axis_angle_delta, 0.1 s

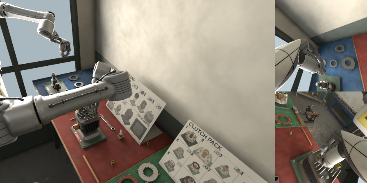R 489 -23 1045, 0 -1 -100, -83 -55 1, 0, tips 17 40 134, 17 62 135, 7 49 68, -11 47 60. L 504 439 1169, 0 0 -100, -87 -50 0, 0, tips 19 -44 122, 19 -57 123, 7 -47 74, -11 -45 65. Base. Camera 155 -748 1757, 53 62 -58, 80 -59 11

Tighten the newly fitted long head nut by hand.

right position: 0.2 0.0 0.0; rotation: 0.02 0.00 -1.00 27.5; thumb: 0.5 3.9 -2.2; index: 0.8 -3.7 -2.2; middle: 0.0 -0.1 0.0; ring: 0.0 -0.1 0.0
left position: 0.0 0.0 0.0; thumb: 0.1 -0.2 0.0; index: 0.0 0.3 -0.1; middle: 0.0 0.0 0.0; ring: 0.0 0.0 0.1
base: 0.0 0.0 0.0
